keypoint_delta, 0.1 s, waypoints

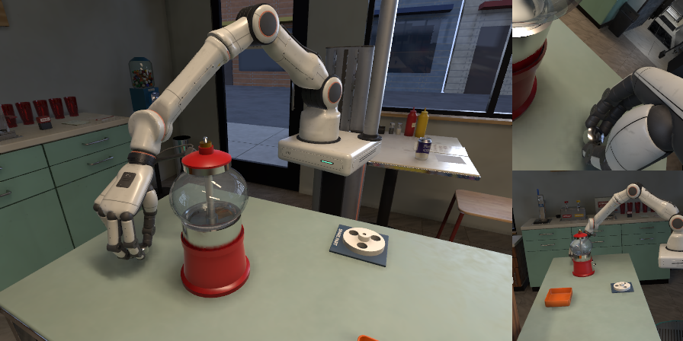R -279 414 548, 0 100 0, -27 0 -96, 21, tips 21 46 176, 34 89 177, 8 89 177, -14 61 80, -31 59 72. Base. Camera 450, 0 38 93, 100 1 0

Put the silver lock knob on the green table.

R501507503497500486505500514t503528490i497484494m500488495r500500500l501499501 B500500500
